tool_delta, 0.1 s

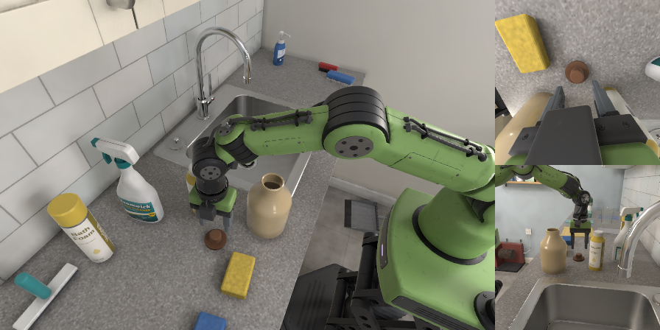R -58 579 349, 0 100 0, -96 0 26, 54. Camera 656, 3 73 69, 100 -4 0

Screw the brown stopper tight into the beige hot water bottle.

R502500508500500500500
